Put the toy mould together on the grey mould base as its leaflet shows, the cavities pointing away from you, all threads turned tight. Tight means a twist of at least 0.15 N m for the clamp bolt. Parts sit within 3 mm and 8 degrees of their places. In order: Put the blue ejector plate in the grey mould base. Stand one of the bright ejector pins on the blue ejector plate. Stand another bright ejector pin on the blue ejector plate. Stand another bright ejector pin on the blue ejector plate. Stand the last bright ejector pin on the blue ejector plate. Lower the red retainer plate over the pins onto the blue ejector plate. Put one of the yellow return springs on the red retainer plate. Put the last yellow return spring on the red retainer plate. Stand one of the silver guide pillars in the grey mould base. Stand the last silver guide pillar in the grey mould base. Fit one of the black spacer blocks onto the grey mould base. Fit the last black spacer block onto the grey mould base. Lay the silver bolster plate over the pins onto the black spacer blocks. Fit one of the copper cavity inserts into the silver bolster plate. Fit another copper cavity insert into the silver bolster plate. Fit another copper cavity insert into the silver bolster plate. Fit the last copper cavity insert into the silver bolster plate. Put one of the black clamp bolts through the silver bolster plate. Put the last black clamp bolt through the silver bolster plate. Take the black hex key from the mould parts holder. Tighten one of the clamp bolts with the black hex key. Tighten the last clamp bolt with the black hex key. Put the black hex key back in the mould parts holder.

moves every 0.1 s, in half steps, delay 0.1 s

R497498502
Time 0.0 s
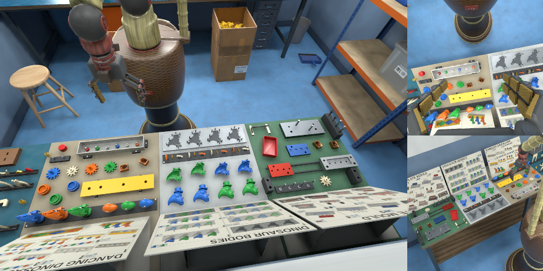C555 R431632377500600499600500500132e429490453

B503503502
R498496501 B509509506
B517518513
B525527519
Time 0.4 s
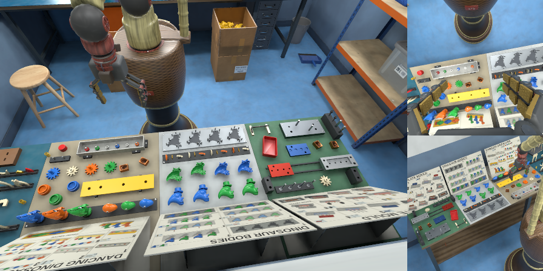C555 R435631374500600499600500502132e434490449

B532534523
R506498501 B536539526
B537541528
B536539527
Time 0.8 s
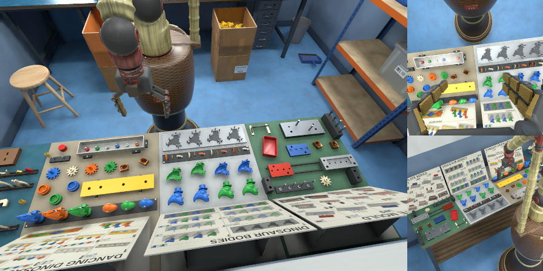C555 R460632360500600500600500509132e452490436

B533534524
B527528519
B519520514
B510511507
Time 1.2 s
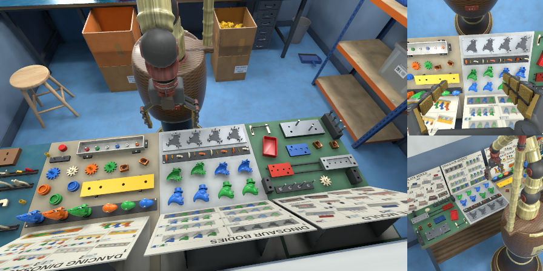C555 R480632351500600499599501515132e467490427

hold
hold
hold
hold
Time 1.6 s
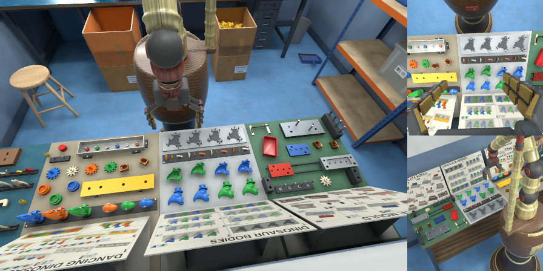C555 R481631351500600499599500515132e469490426

hold
hold
hold
hold
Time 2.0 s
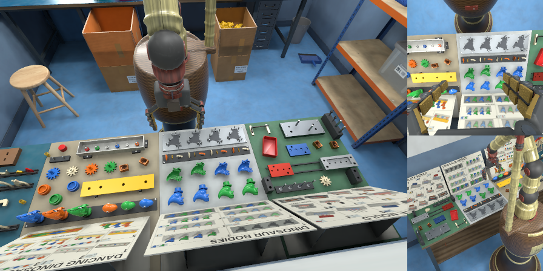C555 R482632351500600499599500515132e469490426

R519506506500492500460
R546518508500484500460
R576530511500474500460
R594536512500468500500
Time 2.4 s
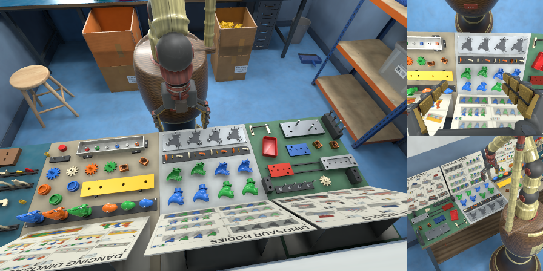C555 R490635352499600499597501525129e472492424

R605540517499464498460
R606540518500462497460
R605540517500462497460
R604542515500462497465
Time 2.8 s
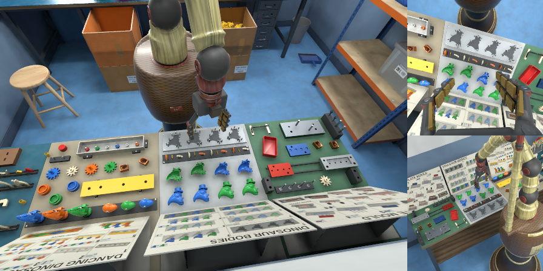C555 R512644355499600500587501550096e483496418

R605542517500462497500
R606542516499462496500
R606540516499462496500
R606540516500462497500
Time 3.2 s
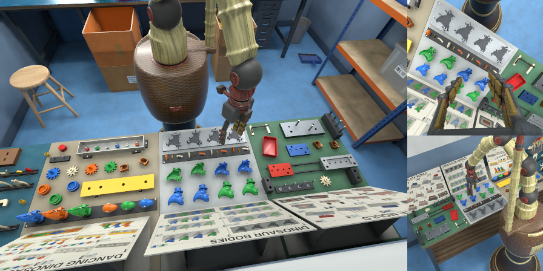C555 R534654358499600499570501571070e497503412

R606540516500462497500
R606542516500464497500
R606542516500464497500
R606540516500462497500
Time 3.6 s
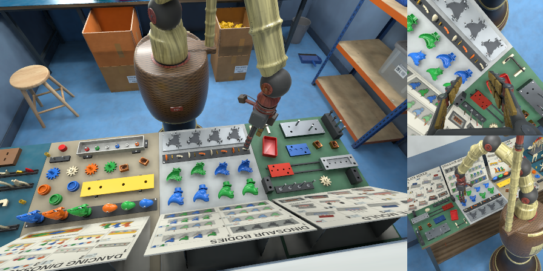C555 R557663361499600500550501587070e512512409

R606540516500462497500
R605540514499462496500
R605540514499462496500
R605540514500462497500
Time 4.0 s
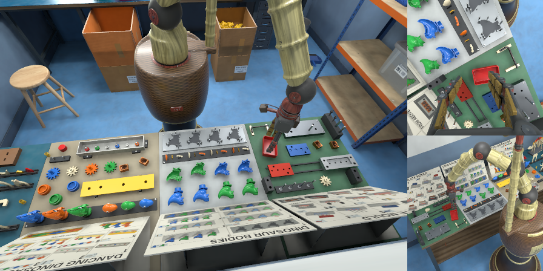C555 R582673364499600500521500598070e526523408

R606540516500462497500
R606540516500462497500
R602538514500464497500
R594536512500468497500
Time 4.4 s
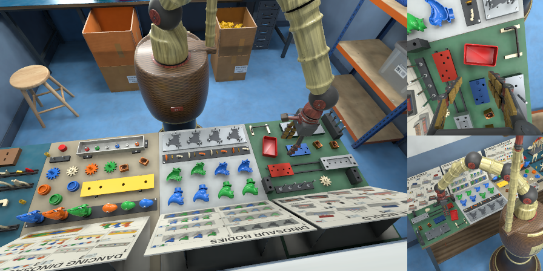C555 R604682367499600500495500600070e540537408

R573528511500474497500
R550516507499482496500
R524504505
R506498501
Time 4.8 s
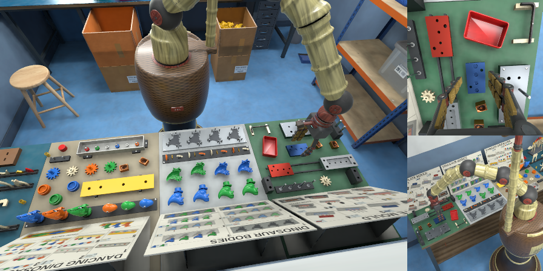C555 R613686368500600500485500599070e546545409

R498496501499500498500
hold
hold
hold
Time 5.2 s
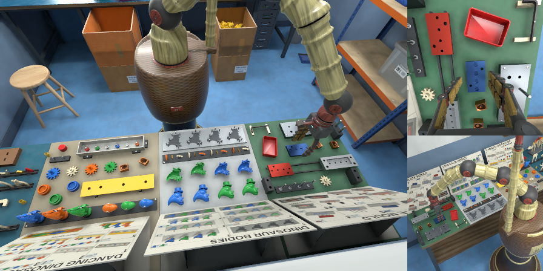C555 R613686368500600500485500599070e546545409

hold
R496494501
R494492502
hold
hold
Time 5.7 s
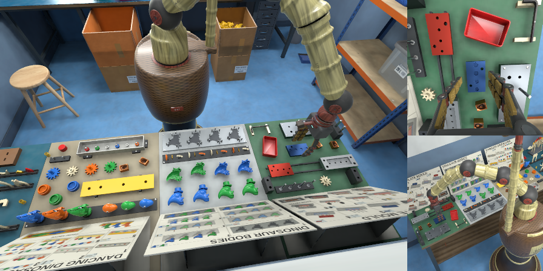C555 R613685368500600500485500599070e546545409

hold
hold
hold
R498494501
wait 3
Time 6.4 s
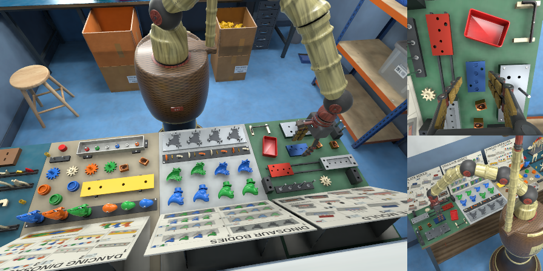C555 R613685368500600500485500599070e546545409

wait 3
R502514506
R506530508500498500500
R503538508
R502528503500500500500
R497514502
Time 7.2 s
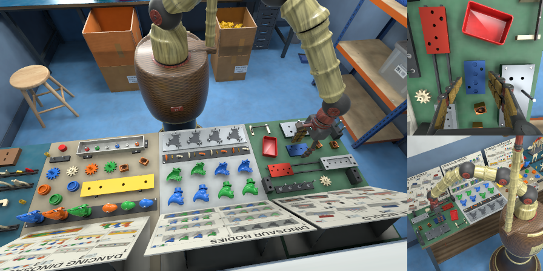C555 R614691369500600500484500599070e548550408

hold
hold
R498496501500500500474
R498496501
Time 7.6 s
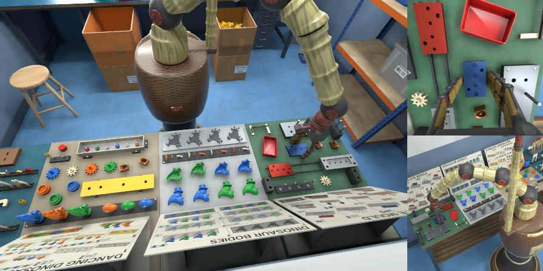C555 R614693369500600500484500599070e548551408

hold
hold
hold
hold
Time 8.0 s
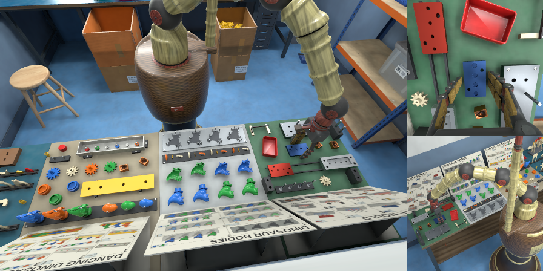C555 R614693369500600500484500599067e548551408

hold
hold
hold
hold
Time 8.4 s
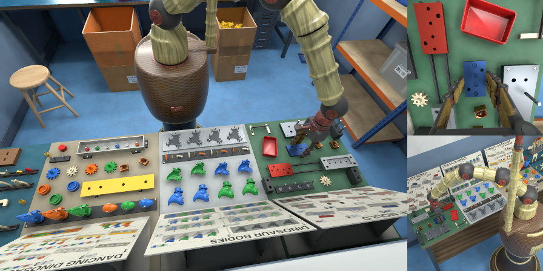C555 R614693369500600500484500599055e548550408

hold
hold
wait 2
R498478501
R498454501
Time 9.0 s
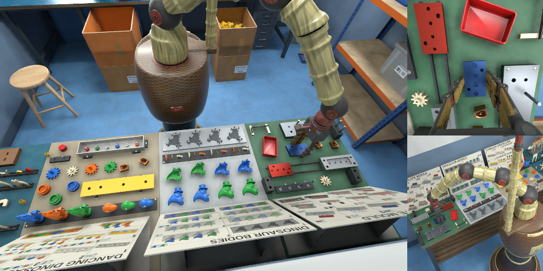C555 R614692369500600500484500599055e548550409

R501424504
R501412514
R513420538
R525442564
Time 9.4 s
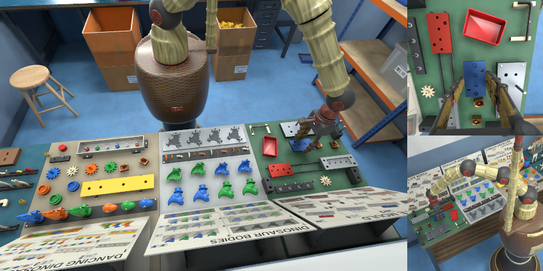C555 R615678371500600500484500599055e545539413

R530474585
R532494591
R530506587
R527506577
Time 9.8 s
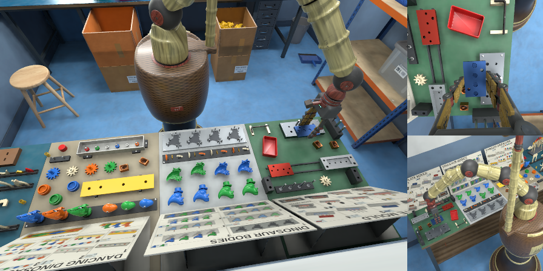C555 R621674388499600500484500599055e548537422

R520504560502502499500
R513502540
R504498522
R499496508500500500500
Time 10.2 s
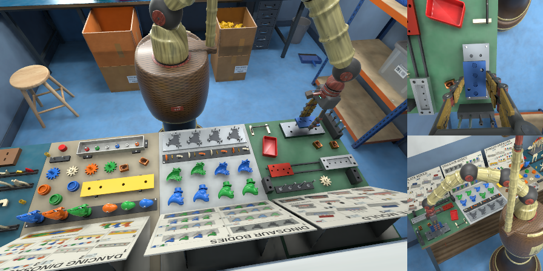C555 R626676399500600500485500599055e551538427

hold
hold
R498496501
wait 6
R497502502
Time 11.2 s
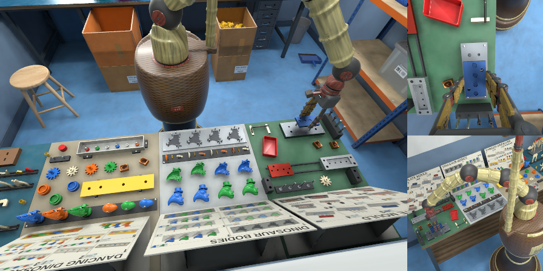C555 R626676399500600500485500599055e551538427

R498510504
R498514504499500498500
R498510501
R496504501
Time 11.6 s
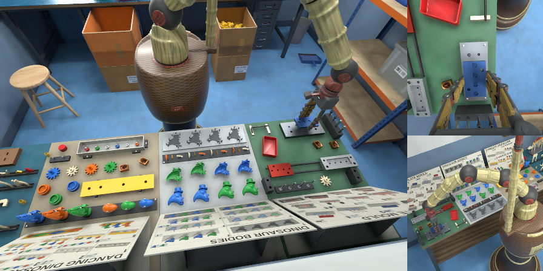C555 R626679399500600500485500599055e551540427

hold
hold
hold
R497510502
R497524502
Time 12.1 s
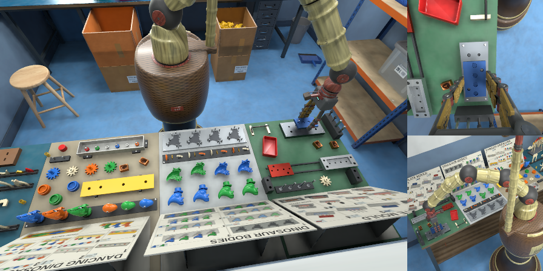C555 R626681399500600500485500599055e552540427

R497532502
R498530501
R498520501
R497512502
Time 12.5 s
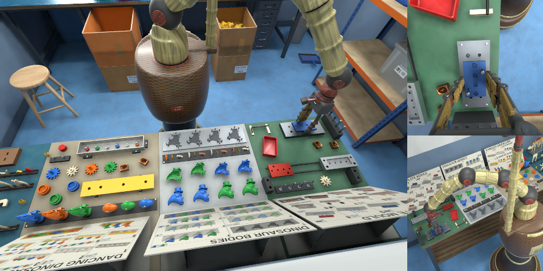C555 R626688399500600500485500599055e554545426

R497502502
hold
hold
R498498501500500500511
hold
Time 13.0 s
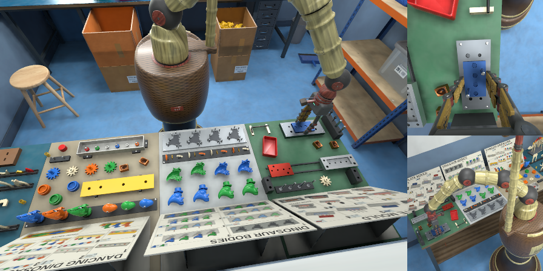C555 R626688399500600500485500599055e554546426

hold
hold
hold
hold
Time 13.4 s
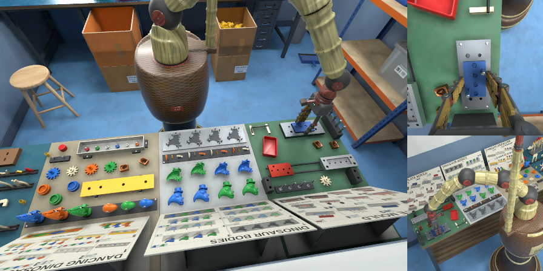C555 R626688399500600500485500599065e554546426

R497484502
R497464502
R496440491500502500500
R494426472500504500500
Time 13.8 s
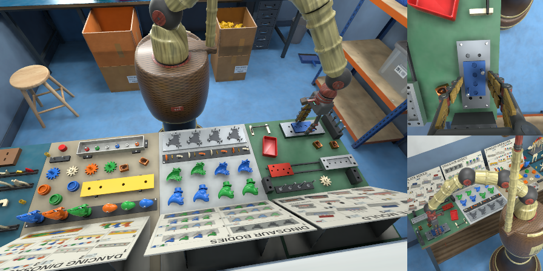C555 R626684399500600500485500599066e552542426

R491430444500508500500
R486450418500512500500
R484472402500516500500
R482484396500516500500
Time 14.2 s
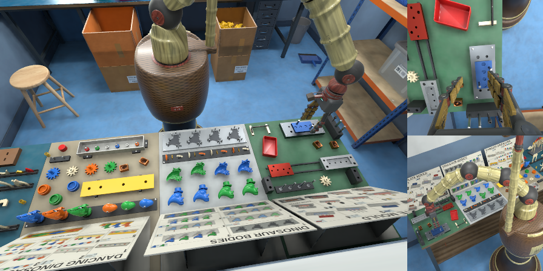C555 R624672386500600500492500600066e548538419

R482490396500516500460
R481494397500516500460
R482494396497518500460
R482498396497518500500
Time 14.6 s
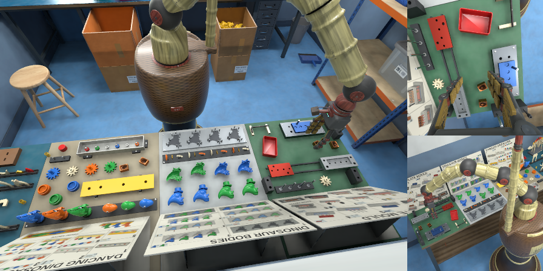C555 R621671364500600501503499600066e545543408

R482496396497516500460
R482498396500516500463
R483498400500516500500
R484498405497514500500
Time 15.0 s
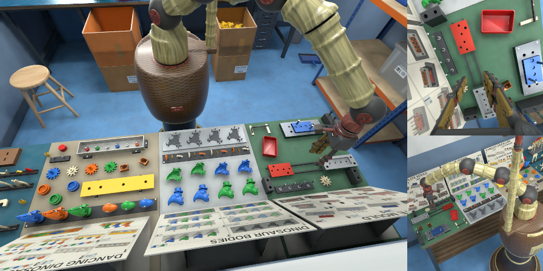C555 R617671342500600501516499599036e544552396

R486496421497512500500
R488494444497510500500
R493494470
R496496488
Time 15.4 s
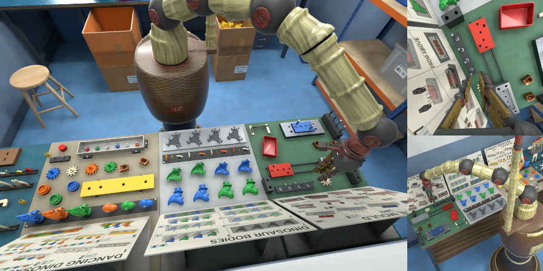C555 R615672327500600500524500597020e542559390

hold
hold
hold
hold
